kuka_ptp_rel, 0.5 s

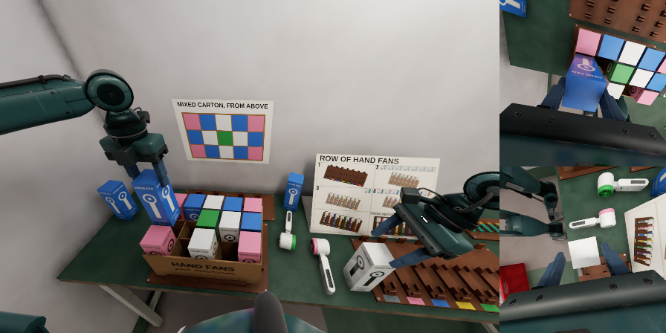R joints 87 85 -92 120 -72 73 -62, 351 -298 192, -1 41 -91, 100 5 1, 64. L joints 118 61 -104 112 106 -95 50, 408 279 305, 0 1 -100, 1 -100 -1, 55. Torso joints 420. Base. Head 5 36. Camera 116 8 577, 81 7 -59, 9 -100 0

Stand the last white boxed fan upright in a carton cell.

L: PTP_REL {A1 -2.07, A2 0.41, A3 -0.80, A4 1.05, A5 -1.94, A6 2.19, A7 0.36}
L: GRIP(51.8)
